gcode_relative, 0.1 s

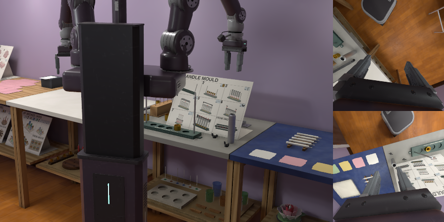R 301 -388 370, -1 0 -100, 42 91 0, 47. L 299 388 316, -1 -1 -100, -42 91 0, 94. Base. Camera -1474 -517 649, 94 22 -26, 24 -97 1

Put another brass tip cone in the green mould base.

T1 G91 G1 X-0.5 Y-0.3 Z0.0
T2 G91 G1 X-0.5 Y0.2 Z0.1
M100 (base) -2.2 8.3 -1.7
